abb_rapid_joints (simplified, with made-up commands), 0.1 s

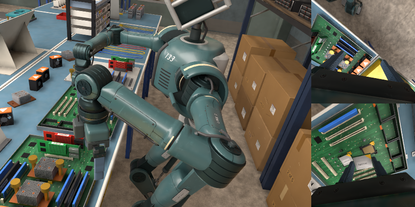R joints 84 35 -86 105 -94 91 -87, 433 -117 85, -1 1 -100, 40 92 0, 51. L joints 103 85 -82 113 -80 108 -134, 351 408 219, 0 0 -100, -26 97 0, 110. Torso joints 368. Base. Camera 312 913 679, -16 -85 -50, -99 12 12
T_ROB_R: MoveAbsJ [83.6,35.5,-86.2,105.3,-94.2,91.4,-87.1], v10, fine, tool0;
T_ROB_R: g_MoveTo 51.1;
T_ROB_L: MoveAbsJ [102.7,84.6,-81.9,113.5,-80.1,108.5,-134.4], v10, fine, tool0;
T_ROB_L: g_MoveTo 110.0;
Set_torso [368.0];
Set_base [0.0,0.0,0.0];

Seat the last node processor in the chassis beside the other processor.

T_ROB_R: MoveAbsJ [81.2,31.0,-88.2,102.8,-97.2,89.0,-95.0], v300, fine, tool0;
T_ROB_R: g_MoveTo 45.3;
T_ROB_L: MoveAbsJ [102.7,84.6,-81.9,113.5,-80.1,108.5,-134.3], v10, fine, tool0;
Set_base [-0.2,0.1,0.0];
